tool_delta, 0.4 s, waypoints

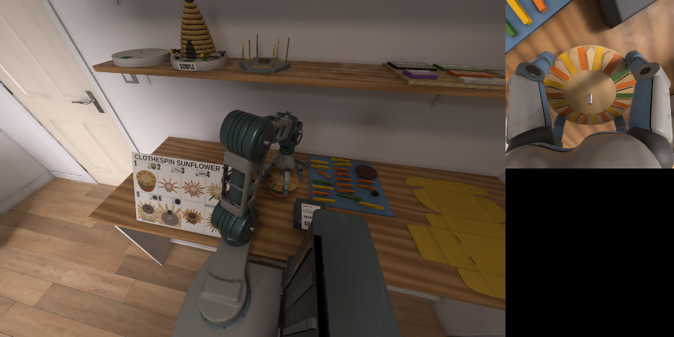R 138 584 544, 0 100 0, -100 0 -6, 155, tips 0 -87 158, 88 0 158, 0 87 158, -86 0 158. Base. Head -78 44. Camera 675, 0 69 72, 100 0 0

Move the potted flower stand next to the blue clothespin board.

R501499470500500500506t500495501i503500501m500504501r496500501 B500500500 E500500
